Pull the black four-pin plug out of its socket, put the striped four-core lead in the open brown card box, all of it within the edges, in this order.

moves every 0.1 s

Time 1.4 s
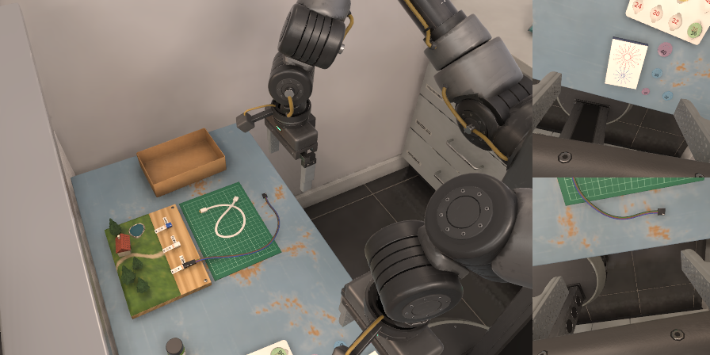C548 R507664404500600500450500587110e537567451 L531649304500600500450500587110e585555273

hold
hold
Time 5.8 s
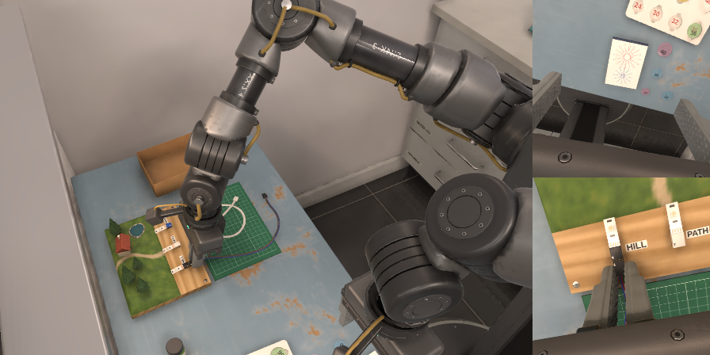C548 R459698371480598490456500590009e503588414 L530649304500600500450500587110e585555273

R509499504
R509499504
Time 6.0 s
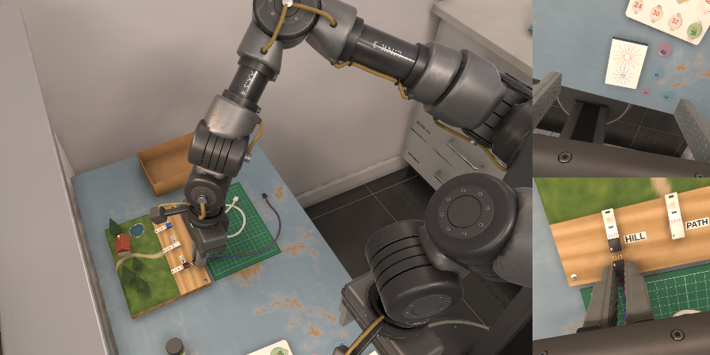C548 R461697372481598491456500590009e504587415 L531649304500600500450500587110e585555273

R506500503
R504501503
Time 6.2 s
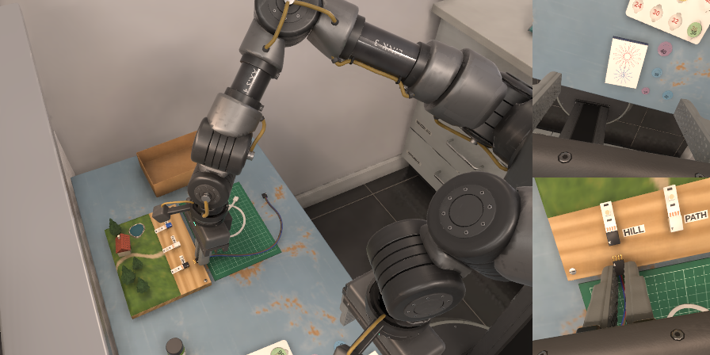C548 R462697373481598491456500590009e504587416 L531649304500600500450500587110e585555273

hold
L500500500
